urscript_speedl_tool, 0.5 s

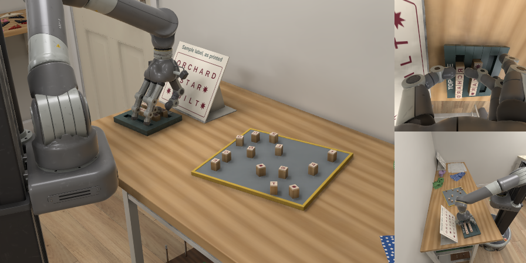R -149 710 1640, -7 99 -7, -70 -10 -70, 17, tips 0 -22 157, 30 94 176, 0 19 161, -30 95 176. Base. Camera 748, -2 44 90, 100 5 0

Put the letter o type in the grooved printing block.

speedl(in_tool([0.000, 0.002, -0.028, 0.00, 0.00, 0.00]), a=5)
rq_move(221)
set_thumb([0.000, 0.000, 0.000])
set_index([0.000, 0.051, -0.033])
set_middle([0.000, 0.003, -0.001])
set_ring([0.000, 0.052, -0.032])
set_base([0.000, 0.000, 0.000])
